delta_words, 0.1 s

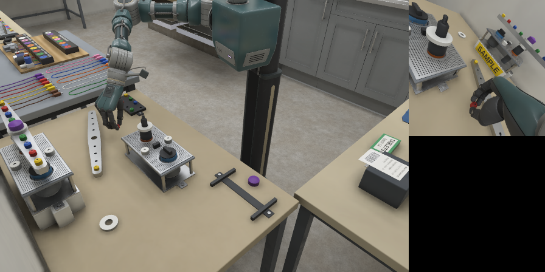R -311 602 867, 1 100 1, -39 2 -92, 9, tips 16 35 124, 24 59 125, 6 58 125, -10 43 56, -22 41 51. Base. Camera 1458, -1 60 80, 100 1 0

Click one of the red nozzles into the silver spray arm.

R left 14 down 2 near 53 cw 9 close 9t501507498i499496499m500496498r500500500l500500500 B500500500
